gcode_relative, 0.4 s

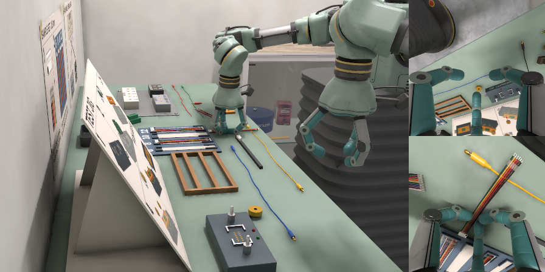R 430 -126 -2, -1 -7 -100, 1 100 -7, 11, tips 0 -17 132, 8 9 130, -8 9 130. L 366 408 140, 0 0 -100, -6 100 0, 49, tips 0 32 133, 28 -16 133, -28 -17 134. Base. Camera 767 1077 446, -21 -92 -35, -98 21 3

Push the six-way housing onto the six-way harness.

T1 G91 G1 X1.4 Y0.4 Z-0.1 A0.0 B0.0 C0.0 S0.0
T2 G91 G1 X0.0 Y0.0 Z0.0 A0.0 B0.0 C0.0 S49.3
